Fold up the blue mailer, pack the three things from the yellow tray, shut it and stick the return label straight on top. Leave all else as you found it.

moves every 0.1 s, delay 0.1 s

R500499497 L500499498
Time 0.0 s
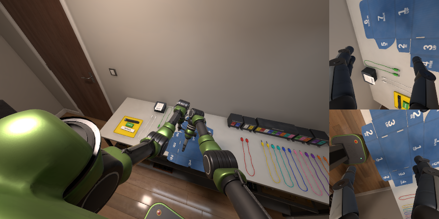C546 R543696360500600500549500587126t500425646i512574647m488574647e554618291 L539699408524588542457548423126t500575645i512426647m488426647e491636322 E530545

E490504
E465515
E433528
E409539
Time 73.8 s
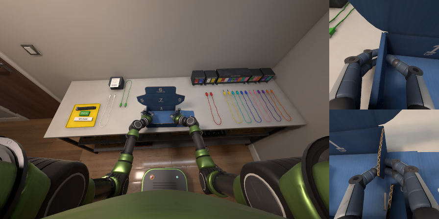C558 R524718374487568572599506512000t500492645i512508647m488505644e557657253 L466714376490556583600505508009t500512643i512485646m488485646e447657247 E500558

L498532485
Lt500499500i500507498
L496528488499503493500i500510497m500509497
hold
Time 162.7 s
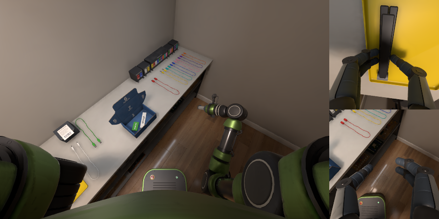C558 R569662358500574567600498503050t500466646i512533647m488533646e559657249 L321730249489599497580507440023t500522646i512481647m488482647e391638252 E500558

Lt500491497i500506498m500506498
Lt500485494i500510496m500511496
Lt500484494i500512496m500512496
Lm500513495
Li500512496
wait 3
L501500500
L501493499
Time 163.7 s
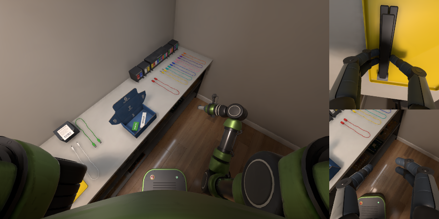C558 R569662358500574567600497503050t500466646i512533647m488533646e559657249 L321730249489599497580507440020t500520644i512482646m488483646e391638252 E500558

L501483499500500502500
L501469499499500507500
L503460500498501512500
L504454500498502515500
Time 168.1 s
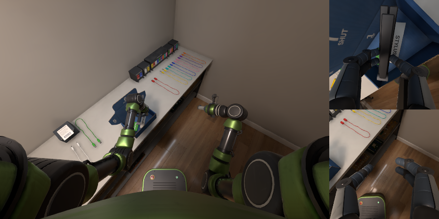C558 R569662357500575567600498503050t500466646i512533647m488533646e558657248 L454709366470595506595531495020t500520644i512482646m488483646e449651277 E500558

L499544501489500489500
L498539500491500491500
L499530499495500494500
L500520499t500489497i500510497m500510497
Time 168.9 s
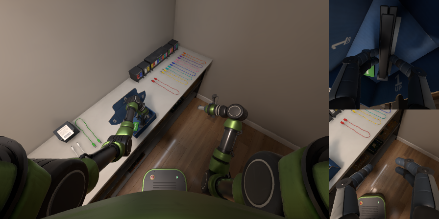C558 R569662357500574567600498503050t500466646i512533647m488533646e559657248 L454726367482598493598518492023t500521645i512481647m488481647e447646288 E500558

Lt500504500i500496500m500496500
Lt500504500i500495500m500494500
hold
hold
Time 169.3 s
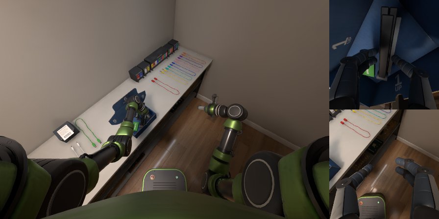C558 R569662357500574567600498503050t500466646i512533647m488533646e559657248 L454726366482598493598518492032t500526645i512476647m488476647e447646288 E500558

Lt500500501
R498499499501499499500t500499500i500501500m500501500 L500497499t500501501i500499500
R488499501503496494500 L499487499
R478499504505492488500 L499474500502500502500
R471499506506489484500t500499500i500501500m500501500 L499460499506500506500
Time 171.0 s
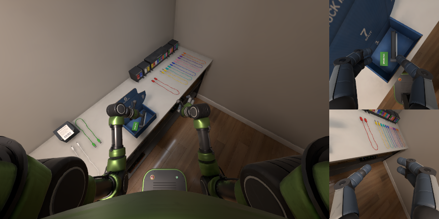C558 R534662366505550586564432536058t500462646i512537646m488537646e558657246 L448682354489586550596522484055t500537646i512464647m488464647e447657248 E500558

R470503506506488484500 L489464474518510497500t500503500i500496500m500497500
R471503506506488483500 L489463473518509498500t500504500i500496500m500496500
R472503506507488483500 L489463472518509498500
R472504506507487483500 L489463471519508499500m500498500
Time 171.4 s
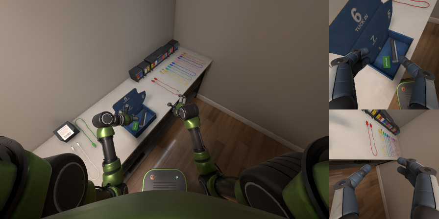C558 R523664369501543591542418538059t500461646i512537646m488537646e557657249 L445669345499572569595523477064t500541646i512460647m488460647e450656235 E500558

R472504506507488483500 L489465473519506500500
R472504506506488483500 L493475481513504500500
R472504506506488483500 L497488490
R472505507506488483500
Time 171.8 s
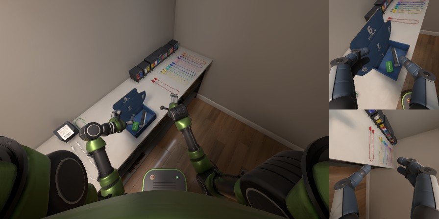C558 R511665372494534594515407535059t500461646i512537646m488537646e554657253 L441657337505557582593527475066t500542646i512459647m488459647e457654225 E500558

R473505506505489483500
R482503504504493488500
R491501501 L500499499
hold
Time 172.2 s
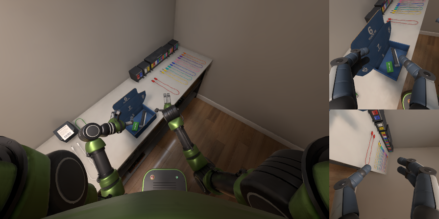C558 R504667374490531595497405531059t500461646i512537646m488537646e552656255 L442657337505557582593527475066t500542646i512459647m488459647e458654224 E500558

hold
hold
hold
hold
R501499499
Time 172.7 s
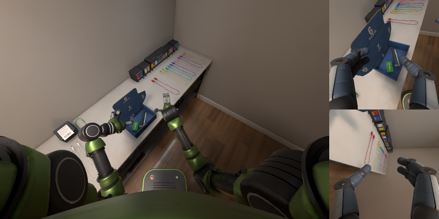C558 R504667374490530595497405530059t500461646i512537646m488537646e552656255 L441657337505557582593527475066t500542646i512459647m488459647e457654224 E500558

R501499499
hold
hold
B500498502
B501493510
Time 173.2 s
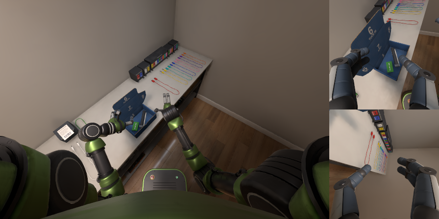C558 R504667374490530595497405530059t500461646i512537646m488537646e552656255 L441657337505557582593527475066t500542646i512459647m488459647e457654224 E500558

B503486522
B505479533
B506472543
R504500500 B507466552
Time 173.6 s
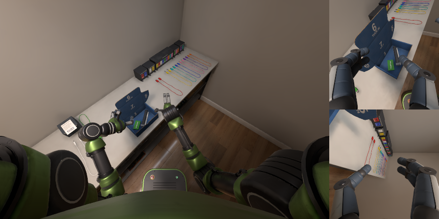C558 R505667374490530595496405530059t500461646i512537646m488537646e552656254 L442657337505557582593527475066t500542646i512459647m488459647e457654225 E500558

B509461560
B511458567
B512454572
R500500500 B512452576
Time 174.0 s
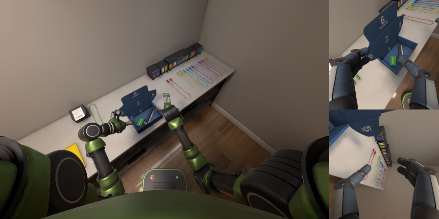C558 R504667374490530595497405530059t500461646i512537646m488537646e552656256 L442657337505557582593527475066t500542646i512459647m488459647e458654225 E500558

B512451578
B513451578
B512451576
B512454573
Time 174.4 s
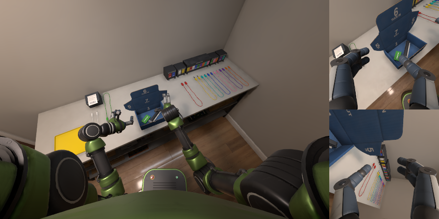C558 R504667374490530595497405530059t500461646i512537646m488537646e550656254 L441657337505557582593527475066t500542646i512459647m488459647e455654226 E500558

B511457568
B509461561
B507466554
R499499498500499500500 B507472545
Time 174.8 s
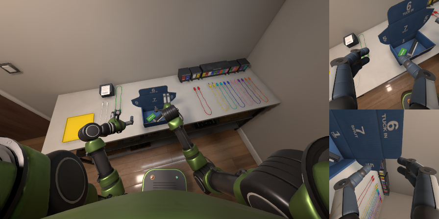C558 R504667374490531595497405530059t500461646i512537646m488537646e550656254 L441657337505557582593527475066t500542646i512459647m488459647e455654225 E500558

R498499498 B505478535
B503484524
B501492513
hold
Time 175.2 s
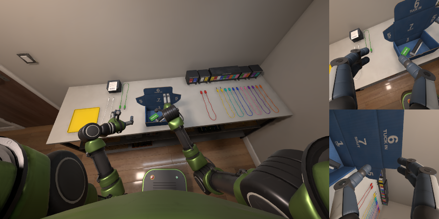C558 R504667374489531595497405530059t500461646i512537646m488537646e551656255 L441657337505557582593527475066t500542646i512459647m488459647e456654224 E500558

hold
hold
hold
hold
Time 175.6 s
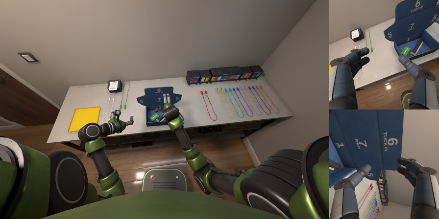C558 R504667374489531595496405530059t500461646i512537646m488537646e553656255 L442657337505557582593527475066t500542646i512459647m488459647e458654225 E500558

hold
R486493513500501500500 L500507518
R471487526 L498515538
R465486536499502500500 L497522553500501500500
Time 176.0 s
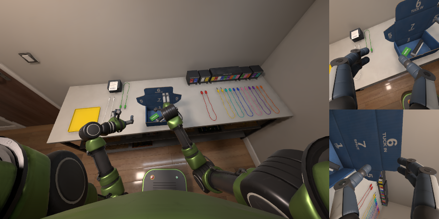C558 R501666377490531595497405530059t500461646i512537646m488537646e550656257 L441659341505557582593527475066t500542646i512459647m488459647e456655226 E500558

R470490539 L496524557
R481496538497501500500 L497523557501501500500
R491500534497500500500 L498520552501501500500
R499501522 L500513534
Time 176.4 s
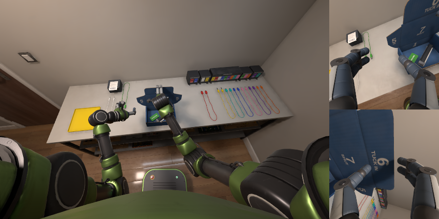C558 R492663390492533594497406533059t500461646i512537646m488537646e542652271 L441667361506557582593527474066t500542646i512459647m488459647e450657240 E500558

R501502509
R502511500
R501519497501500500500
R501521494507500501500
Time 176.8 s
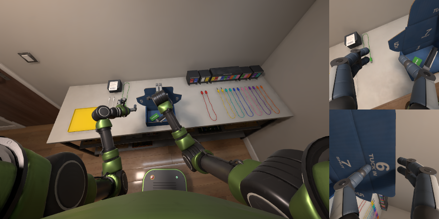C558 R492667394491534594497406534059t500461646i512537646m488537646e539650276 L440670367506557582593527474066t500542646i512459647m488459647e447657247 E500558

R501515492514500501500
R502510488519500502500
R502508486521500502500
R503510482520500502500t500499500
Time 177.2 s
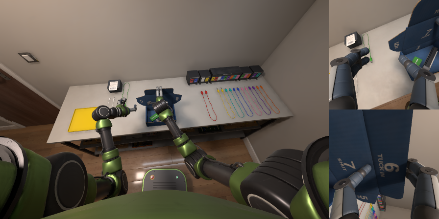C558 R492670392491518598499402518062t500462645i512540647m488541646e542652270 L440670367506557582593527474066t500542646i512459647m488459647e447657247 E500558

R503514480518500501500m500496500
R503521477513500501500t500501500i500498500m500498500
R503528475t500504500i500495500m500495500
R503534477498500500500t500509499i500489500m500489500
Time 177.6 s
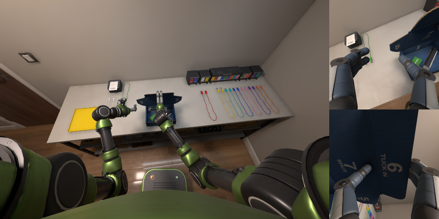C558 R492674386491498600501400498068t500462645i512547646m488547646e547655261 L440670368506557582593527474066t500542646i512459647m488459647e446657248 E500558

R503538481491500499500t500514497i500480499m500480499
R502535489485500498500t500519495i500474498m500474498
R501527494481500498500t500491501i500496500m500496500
R501523497478500498500i500499501m500498501
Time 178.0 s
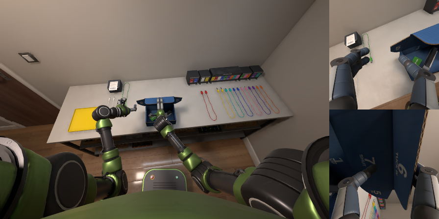C558 R493685380491508599500400508043t500479642i512538646m488538646e549656257 L440670368506557582593527474066t500542646i512459647m488459647e446657248 E500558

R501521501477500498500
R501517504477500498500t500493501i500493500
R500515506477500498500i500490500m500490500
R501511504483500498500i500487499m500487499
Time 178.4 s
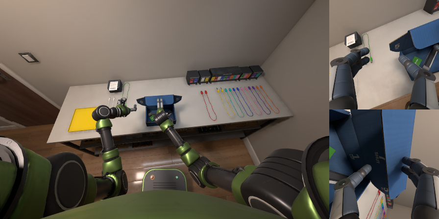C558 R493691380492533594497406533068t500462645i512546647m488546647e547655262 L440670368506557582593527474066t500542646i512459647m488459647e446657248 E500558

Ri500487499m500487499
Ri500490499m500490499
Ri500492500
R501500499i500495500m500495500
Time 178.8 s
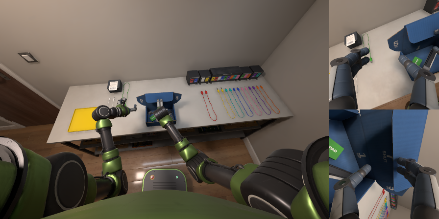C558 R493693380492543590496410543057t500461646i512535646m488535646e544654266 L440670367506557582593527474066t500542646i512459647m488459647e447657247 E500558

Ri500497500m500498500
Ri500498500
Ri500499500m500501500
Ri500501500
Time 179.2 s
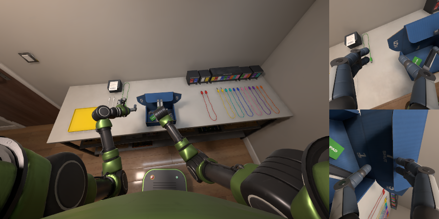C558 R493693381492543590496410543055t500461646i512534646m488533646e544654266 L440670367506557582593527474066t500542646i512459647m488459647e447657247 E500558

R501497499500500500500t500498500i500503500m500504501
R501478499503500500500t500497500i500505500m500507501
R503458497506499501500
R507448493t500494500i500509500m500511500
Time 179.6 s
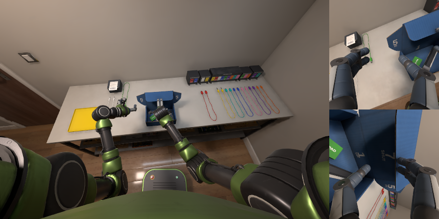C558 R493689380492542591496409541062t500459646i512538646m488538647e544654265 L440670367506557582593527474066t500542646i512459647m488459647e447657247 E500558

R511450488502500501500t500497500i500506501m500506500 L501499499
R515460483498501503500t500494500i500508500m500506499
R517472481494502506500i500504500
R518484485491503509500
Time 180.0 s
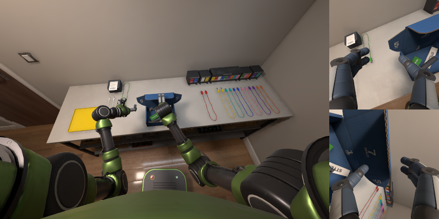C558 R497673376491540591499409540075t500454646i512546647m488546647e547655262 L440670367506557582593527474066t500542646i512459647m488459647e447657247 E500558

R517489492490503512500t500499500
R516494497489504514500
R515495500488504516500t500501500i500499500m500499500
R515496503487504517500
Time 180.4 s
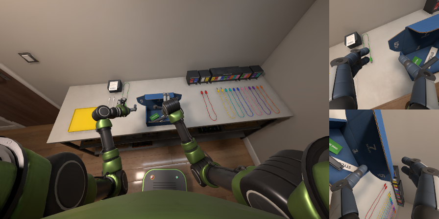C558 R502670373488550585514416552078t500452646i512547647m488547646e549655262 L440670367506557582593527474066t500542646i512459647m488459647e447657247 E500558

R515496504487504517500
R515497505488504517500
R514497504488504517500m500499500
R514497505488504517500t500504500i500497500m500496500
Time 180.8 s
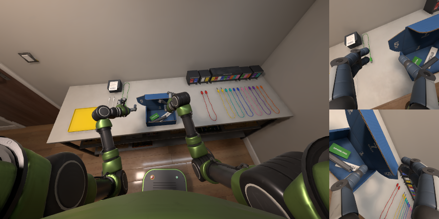C558 R507669375480560577533430563076t500453646i512546647m488546646e550654266 L440670367506557582593527474066t500542646i512459647m488459647e447657247 E500558

R514497505487504517500t500500499i500500499m500499500
R515498505487504517500t500504500i500497500m500497500
R515498505488504517500t500499500i500499500m500500501
R515498505488504517500t500500501
